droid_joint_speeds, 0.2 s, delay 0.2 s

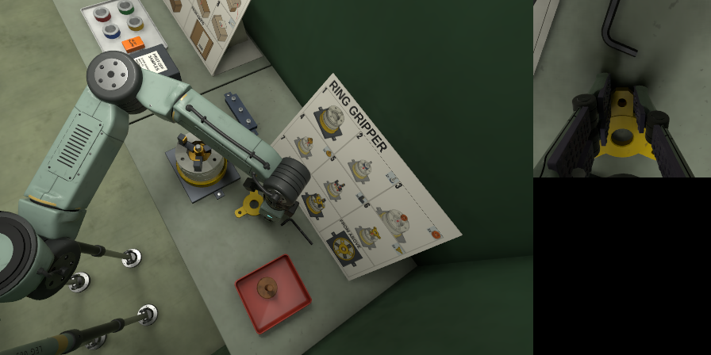R joints -47 107 90 107 -106 -85 -6, 698 -68 21, 0 0 -100, -80 -59 0, 21. Torso joints 615. Base. Camera 537 -190 760, 24 27 -93, 90 -42 11

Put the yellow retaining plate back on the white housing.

[-0.01, 0.00, -0.44, -0.16, -0.11, -0.46, 0.02, 1.00, 0.002, 0.000, 0.000, 0.00]
